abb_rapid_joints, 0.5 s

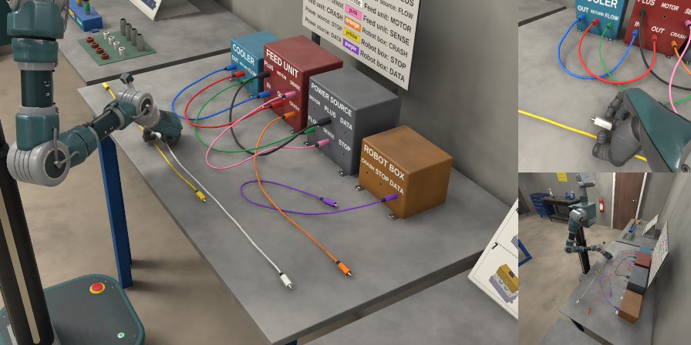R joints -18 21 -28 116 8 -50 44, 337 -11 -2, -7 42 -90, 100 0 -8, 13, tips 18 27 106, 18 67 107, 6 44 74, -10 40 66, -21 39 60. Torso joints 808. Base. Camera -196 -1547 989, 39 72 -57, 88 -48 0
MoveAbsJ [-17.7,21.5,-28.5,115.5,7.7,-49.8,43.8], vmax, fine, tool0;
g_MoveTo 13.2;
Set_thumb [17.6,27.1,105.9];
Set_index [17.5,66.8,107.1];
Set_middle [6.1,43.8,74.3];
Set_ring [-10.0,40.2,65.8];
Set_little [-21.4,39.1,59.5];
Set_torso [808.2];
Set_base [0.0,0.0,0.0];

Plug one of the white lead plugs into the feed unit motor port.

MoveAbsJ [-17.7,21.4,-28.5,115.2,7.7,-49.8,43.7], vmax, fine, tool0;
g_MoveTo 6.6;
Set_thumb [17.5,29.7,105.9];
Set_index [18.0,61.7,108.0];
Set_middle [6.1,43.9,73.7];
Set_little [-21.0,39.3,58.8];
Set_base [0.1,0.0,0.0];
